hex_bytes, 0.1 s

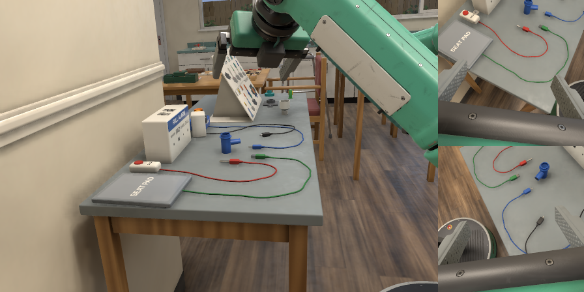R 246 75 1262, -37 67 -65, -86 2 51, 110. L 50 83 640, -21 63 75, 98 11 18, 110. Base. Camera 384, -2 32 95, 100 6 0

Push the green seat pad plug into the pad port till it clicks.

80A7FB8068008008000007F67FD7F98008008000007BD872887
